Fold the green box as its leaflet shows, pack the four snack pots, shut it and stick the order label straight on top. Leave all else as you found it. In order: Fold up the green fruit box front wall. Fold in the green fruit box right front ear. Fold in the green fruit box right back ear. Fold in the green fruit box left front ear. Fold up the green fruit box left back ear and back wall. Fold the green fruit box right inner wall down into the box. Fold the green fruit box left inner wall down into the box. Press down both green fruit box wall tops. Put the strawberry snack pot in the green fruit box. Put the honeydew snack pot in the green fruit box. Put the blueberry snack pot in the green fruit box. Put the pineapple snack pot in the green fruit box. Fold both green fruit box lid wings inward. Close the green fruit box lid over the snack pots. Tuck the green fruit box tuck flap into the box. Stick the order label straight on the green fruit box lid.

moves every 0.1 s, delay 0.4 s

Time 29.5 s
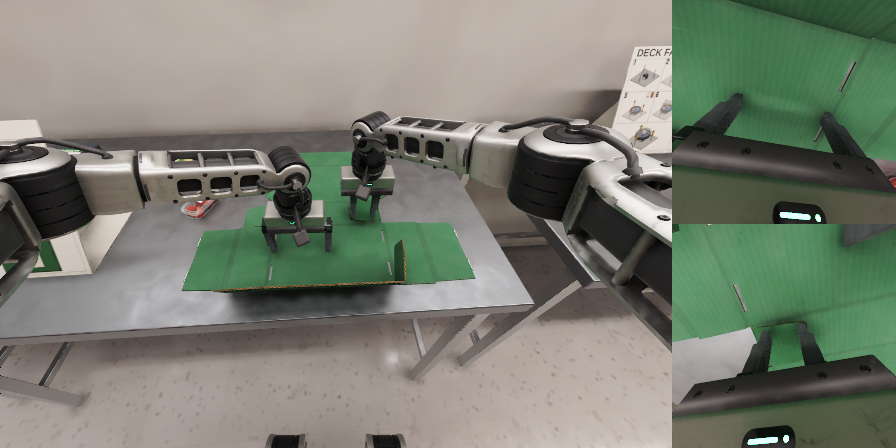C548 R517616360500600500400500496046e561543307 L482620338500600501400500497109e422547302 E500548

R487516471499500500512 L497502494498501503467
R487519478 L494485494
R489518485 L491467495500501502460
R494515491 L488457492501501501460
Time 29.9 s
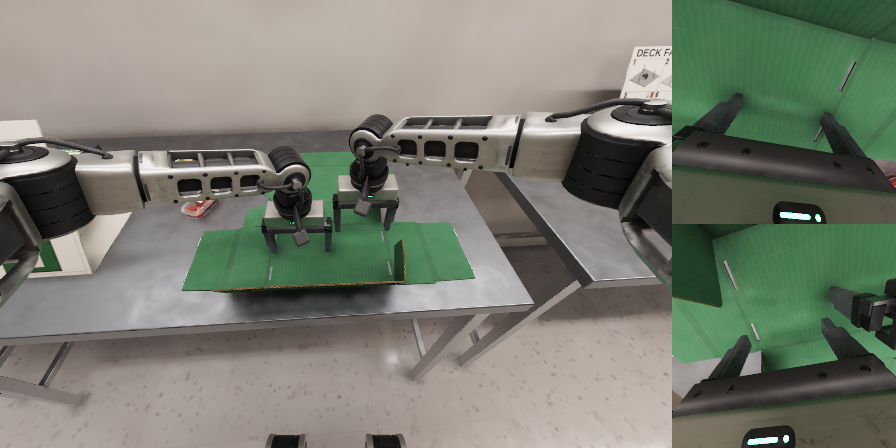C548 R515612344500600501400500495098e573538306 L482620338500600501400500497105e422547302 E500548

R498514497 L481459487500500501460
R500511501 L475467481500500500464
R500513501 L474475475499500498500
R500515501 L475486469499499496500
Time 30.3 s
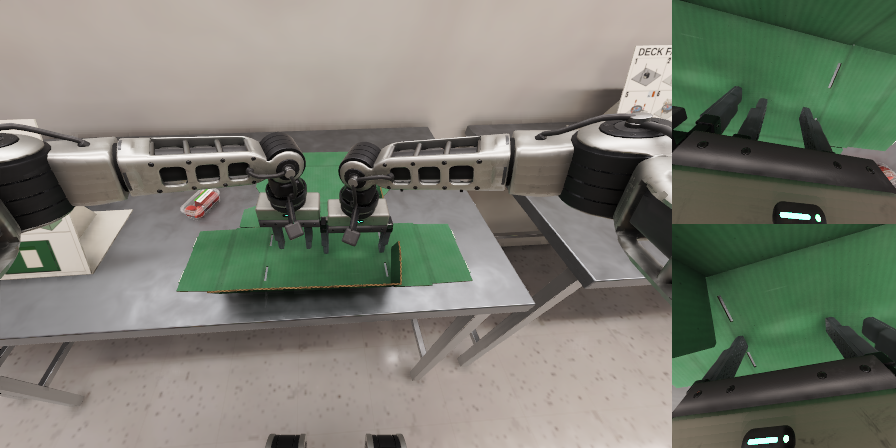C548 R511618336499600500400499496110e573541305 L479614335499600500400499498046e419543301 E500548

R500517501 L476495464499499494500
L476500461499499493500
L476501460500499493500
L478502461500499493500
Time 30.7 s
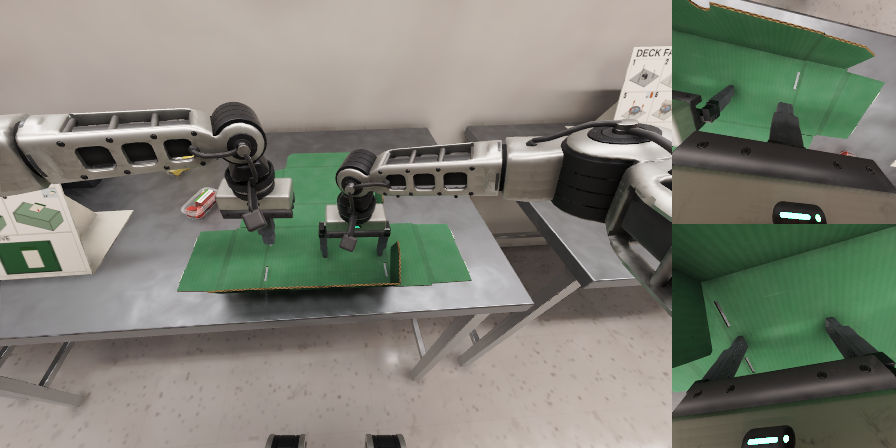C548 R510621335500600500400500496110e571543306 L468598326500600501400500498000e406536296 E500548

L480502464499499494500
L484502474499499495500
L490502484499500497500
L495501494
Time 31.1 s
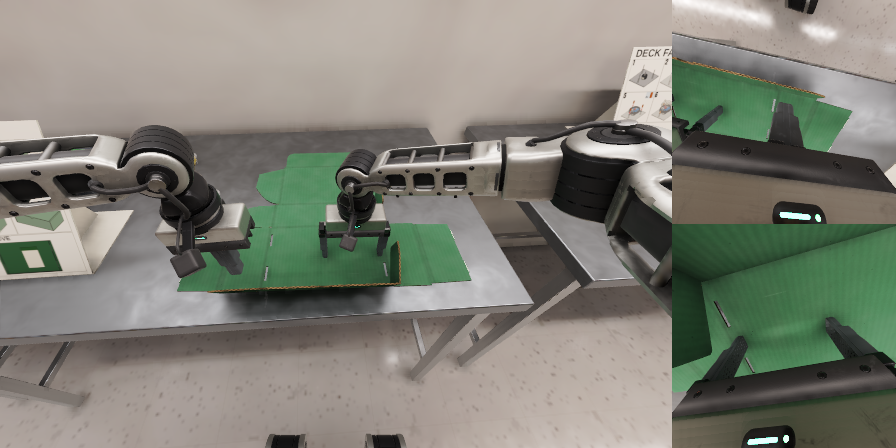C548 R510620336500600500400500496110e571543306 L458597308511599502401511496000e388536281 E500548

L498501500
hold
hold
hold
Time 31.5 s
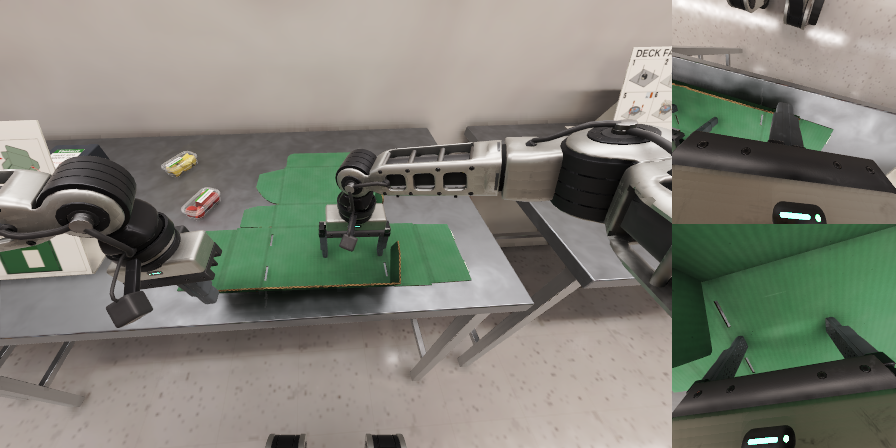C548 R510620336500600500400500496110e571543306 L452597297517599502402517496000e379536265 E500548

hold
L499502504
hold
L500502503
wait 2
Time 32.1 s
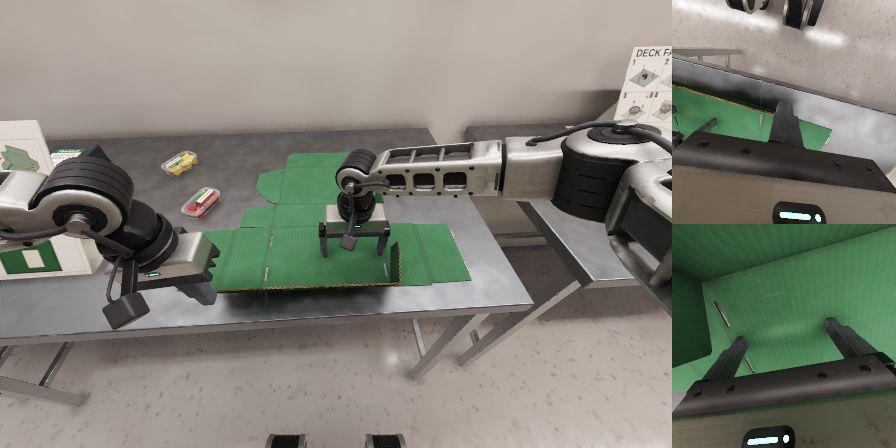C548 R510620336500600500400500496110e571543306 L452597297517599501402517496000e378536265 E500548

L499502502
L498508502
L496516501
L495528501
L493536504501500500500e500506499
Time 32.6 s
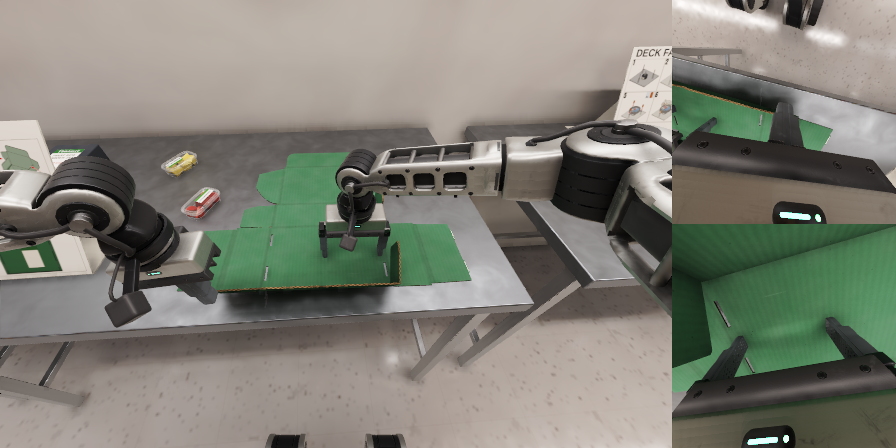C548 R510620336500600500400500496110e571543306 L452597297517599501402517496000e378536265 E500548

L494533513503500501500e502506504
L496524525505500502500
L499514536505500502500
L502504544504500502500
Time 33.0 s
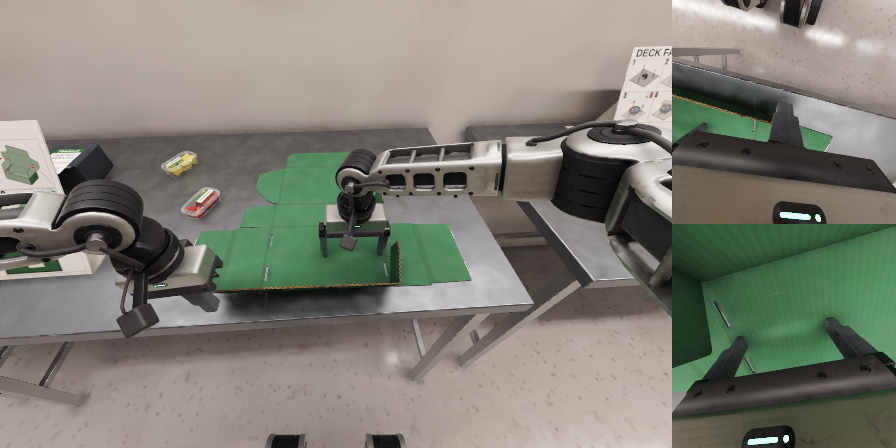C548 R510620336500600500400500496110e571543306 L451604297517599501402517496000e378538264 E500548

L509498545
L517496541499500500500
L526496533497500500500
L534497523497500500500
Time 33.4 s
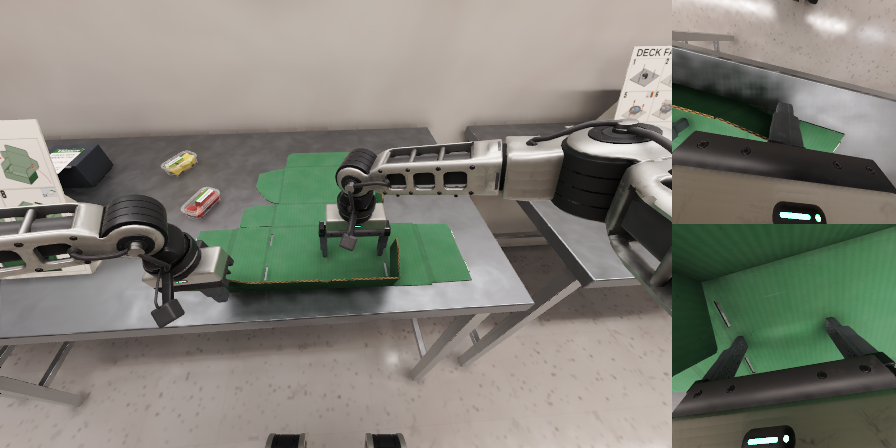C548 R510620336500600500400500496110e571543306 L449614306515599507401515497000e381541268 E500548

L539501510497500500500
L540504498497500500500
L535506488497500500500e521503517
L527507482
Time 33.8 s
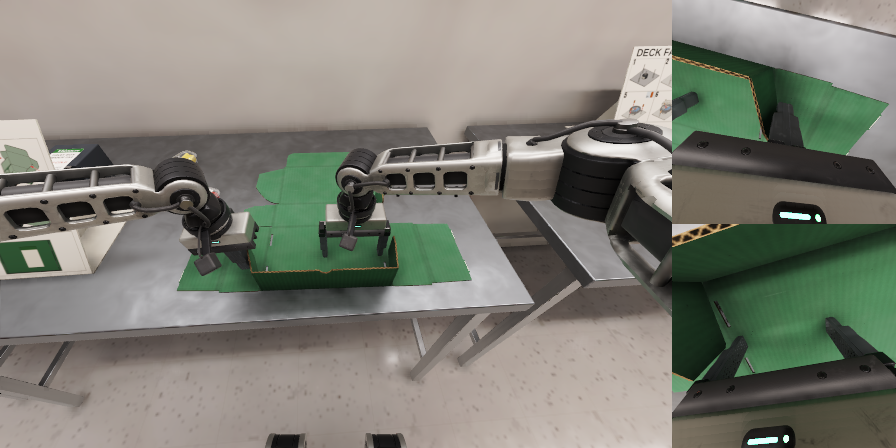C548 R510620336500600500400500496110e571543306 L456613323514599507401514497000e390542281 E500548

L518507483498500499500
L510506488
L504503499499500500500
L501501510
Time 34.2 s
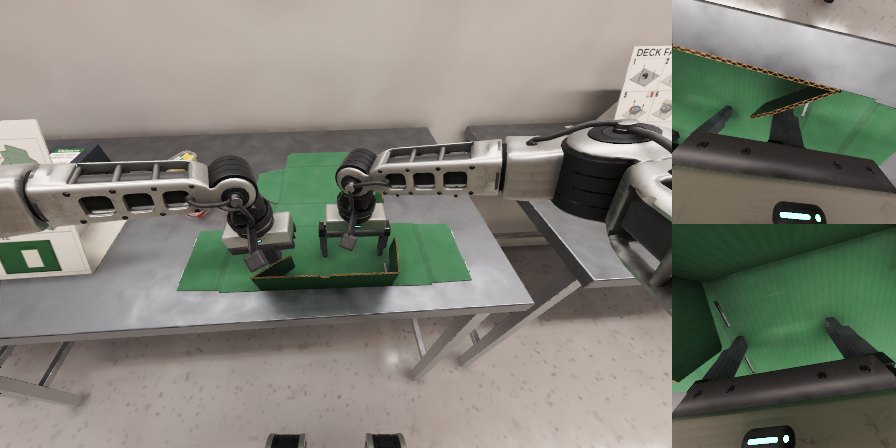C548 R510620336500600500400500496110e571543306 L474614321513599502401513496000e401544292 E500548

L499499525500500501500
L497498536501500502500
L491496540502500503500
L482496539502500504500
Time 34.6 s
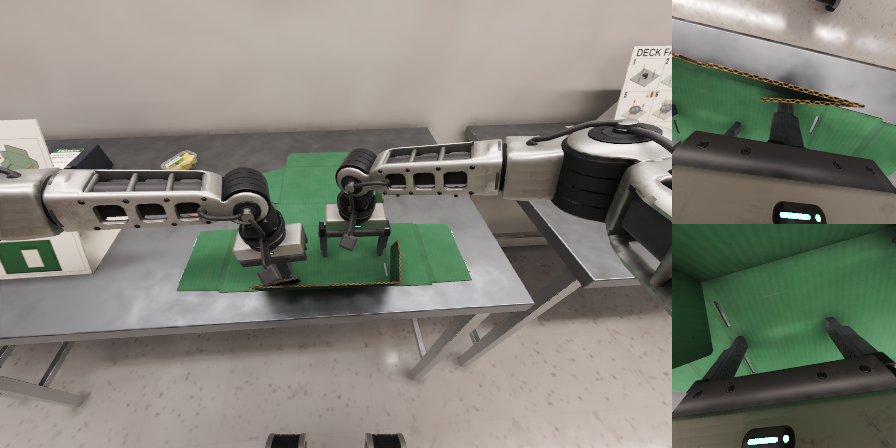C548 R510620336500600500400500496110e571543306 L478615317514599501401514496000e404545293 E500548

L471496534502500505500
L463497529501500505500
L458500526500500505500
L457501525500500505500
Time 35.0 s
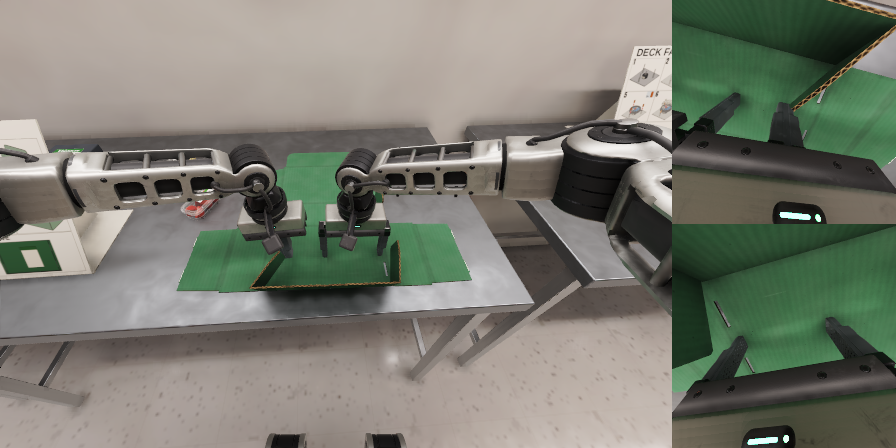C548 R510620336500600500400500496110e571543306 L475613332510599503401510496000e408544296 E500548

L458505527500500504500
L460508528498500503500
L463511528497499502500
L468511527497500502500
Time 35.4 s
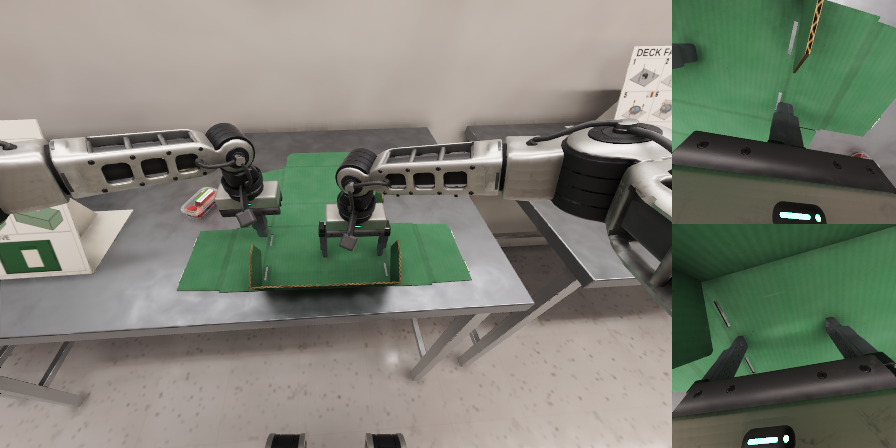C548 R510620336500600500400500496110e571543306 L459612344503600504400503496000e406542295 E500548

L476509521498500501500
L485507514
L493505508
hold
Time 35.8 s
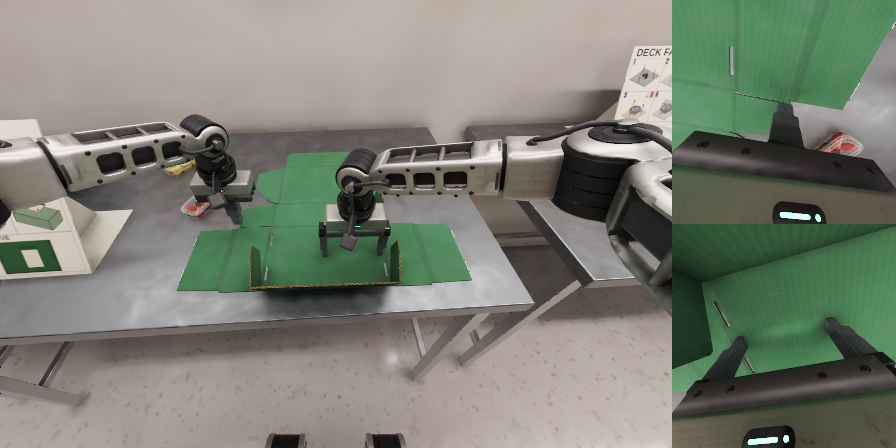C548 R510620336500600500400500496110e571543306 L444614354499600502400499496000e405542295 E500548

hold
hold
L499502502
hold
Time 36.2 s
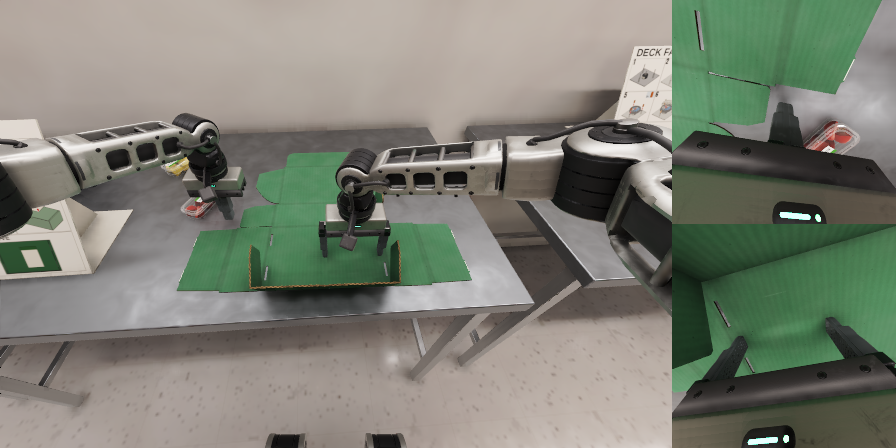C548 R510620336500600500400500496110e571543306 L436617360498600500400498496000e409544297 E500548

L500503502
L501505502
L502509502
L503512501
L506511501
L509508502
L509505502
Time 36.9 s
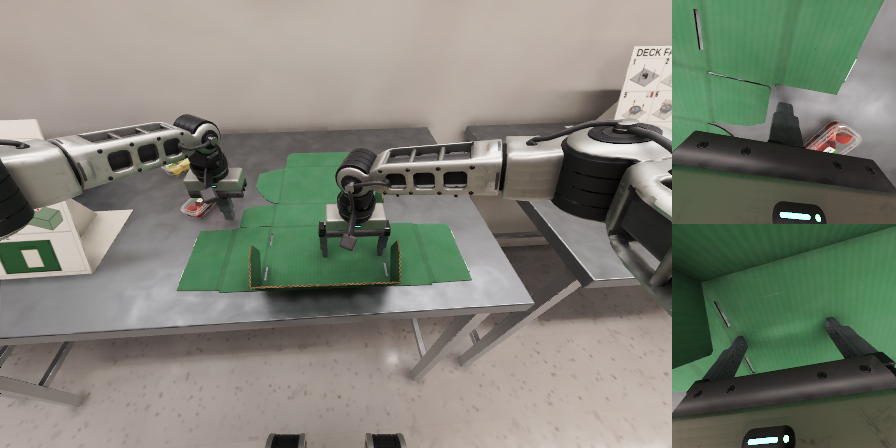C548 R510620336500600500400500496110e571543306 L436618360498600501400498496000e409544297 E500548

L507503502
L506501502
L506500502499500498500
L506497502499501494500
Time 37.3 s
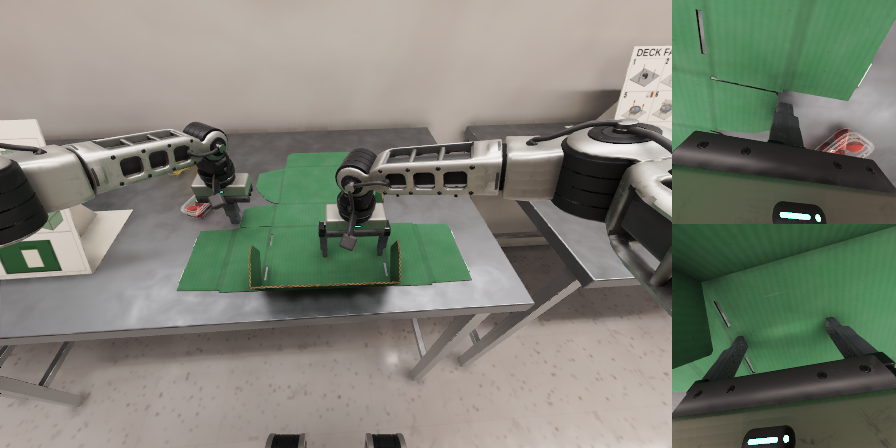C548 R510620336500600500400500496110e571543306 L439621360498600501400498496000e411546298 E500548

L507493502500501490500
L509489502501500487500
L512485502501500485500
L517482502500501486500
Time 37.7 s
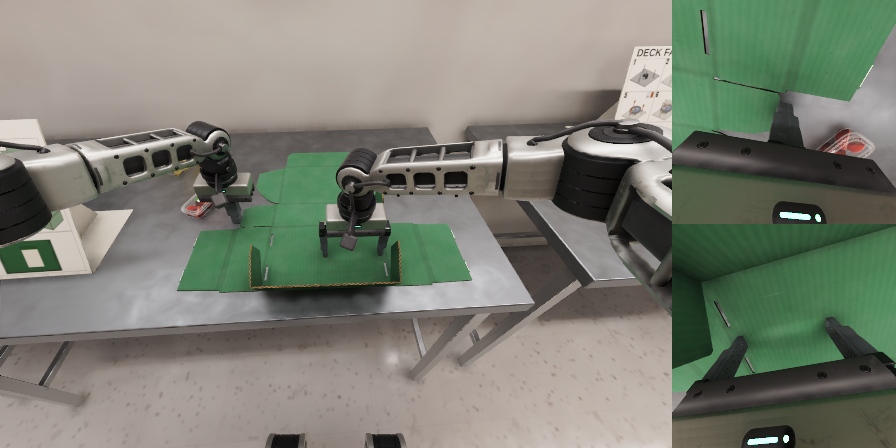C548 R510620336500600500400500496110e572543306 L440621360497600500400497495000e412546298 E500548

L524481503500501488500
L532482503
L539487502499501500500
L538494503499500507500
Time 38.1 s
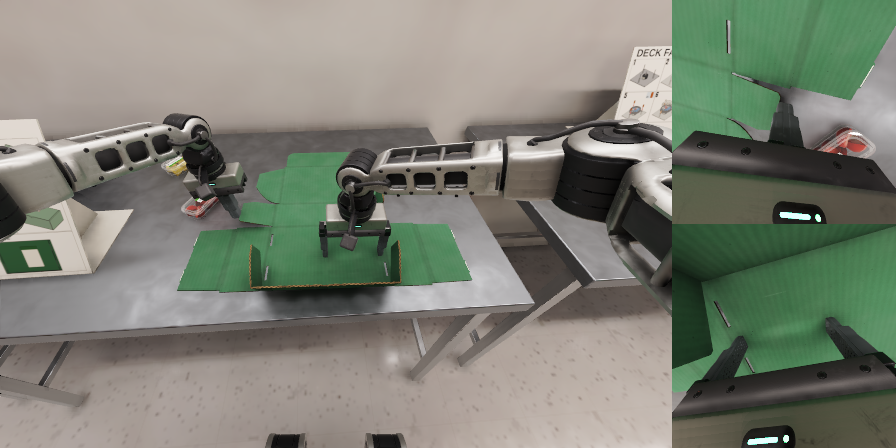C548 R510620336500600500400500496110e572543306 L441614360515599501401515495000e407545295 E500548

L536499504500500511500
L534508503499500512500
L532517503499500511500
L526524503500500508500
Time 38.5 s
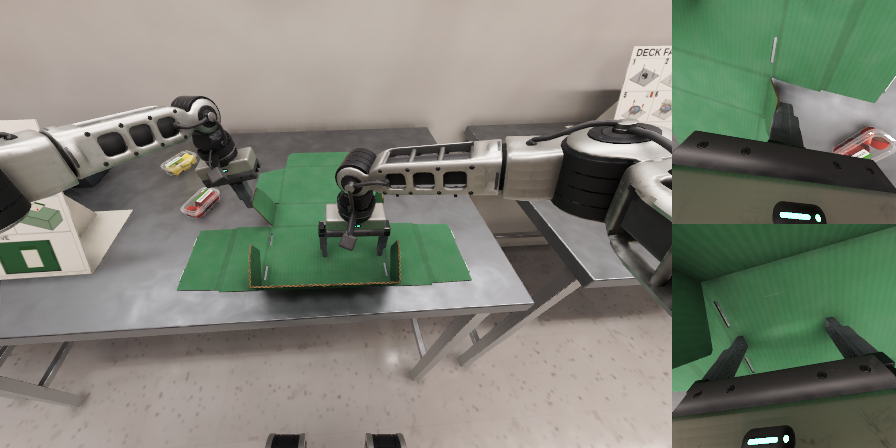C548 R510620336500600500400500496110e571543306 L452607361521598501402521496000e408543297 E500548

L519526502500500504500
L512523502500500502500
L507517502
L503510502
